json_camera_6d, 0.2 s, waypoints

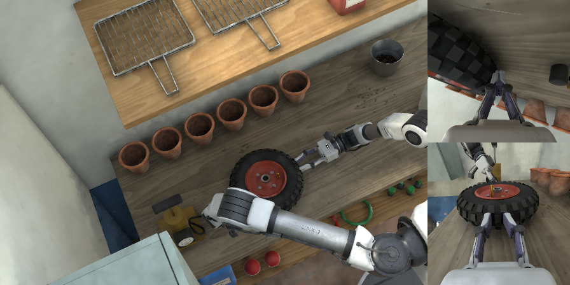R 312 76 1887, -89 46 0, -39 -76 52, 30. L 63 203 1867, 27 -12 95, -89 34 30, 0. Camera 1750, -15 -50 -85
{"right": {"position": [0.312, 0.076, 1.887], "rotation": [-0.240, -0.462, -0.854, -0.388, -0.760, 0.521], "gripper": 0.030}, "left": {"position": [0.063, 0.203, 1.867], "rotation": [0.355, 0.935, 0.012, -0.894, 0.336, 0.297], "gripper": 0.000}}

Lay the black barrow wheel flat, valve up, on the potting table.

{"right": {"position": [0.302, 0.088, 1.891], "rotation": [-0.240, -0.457, -0.857, -0.394, -0.761, 0.516], "gripper": 0.028}, "left": {"position": [0.067, 0.206, 1.874], "rotation": [0.361, 0.933, 0.016, -0.888, 0.338, 0.311], "gripper": 0.000}}
